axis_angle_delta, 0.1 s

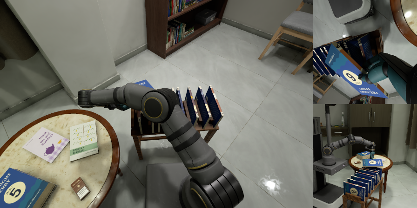R 461 240 676, 51 -86 -7, -4 6 -100, 6, tips 12 30 104, 19 48 105, 5 48 105. Base. Camera 14 155 1235, 60 -3 -80, -5 -100 0

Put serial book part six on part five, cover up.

position: 0.0 0.0 0.0; rotation: -0.81 -0.59 -0.01 0.2; gripper: 0.0; thumb: 0.2 2.1 -0.9; index: -0.1 -1.1 -0.4; middle: 0.0 -0.8 -0.3
base: -0.3 1.3 1.7
